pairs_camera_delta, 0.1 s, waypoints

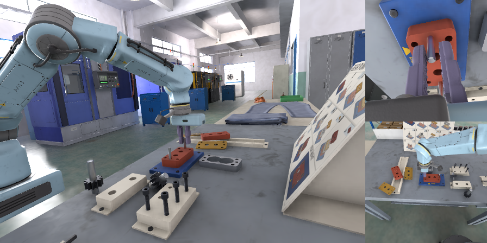R 1 62 637, 8 98 17, 89 1 -45, 14. Camera 237, -8 -98 -18

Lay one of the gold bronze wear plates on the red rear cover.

position x=-1 y=-15 z=-3 rotation rx=+0.3 ry=+0.4 rz=+0.1
